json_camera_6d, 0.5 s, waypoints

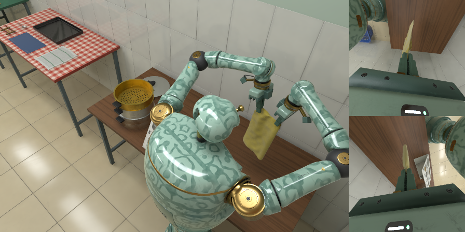R 450 29 1168, -13 59 80, -77 44 -45, 3. L 387 -30 1224, 11 81 58, 77 -44 47, 2. Base. Camera 1462, -1 -69 -72
{"right": {"position": [0.450, 0.029, 1.168], "rotation": [0.620, 0.677, -0.397, -0.774, 0.445, -0.450], "gripper": 0.003}, "left": {"position": [0.387, -0.030, 1.224], "rotation": [-0.630, -0.393, 0.669, 0.768, -0.439, 0.466], "gripper": 0.002}, "base": [0.000, 0.000, 0.000]}

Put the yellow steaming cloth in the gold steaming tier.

{"right": {"position": [0.449, 0.028, 1.169], "rotation": [0.620, 0.675, -0.400, -0.774, 0.444, -0.450], "gripper": 0.000}, "left": {"position": [0.386, -0.031, 1.225], "rotation": [-0.630, -0.392, 0.671, 0.769, -0.438, 0.465], "gripper": 0.000}, "base": [-0.009, 0.043, 0.008]}
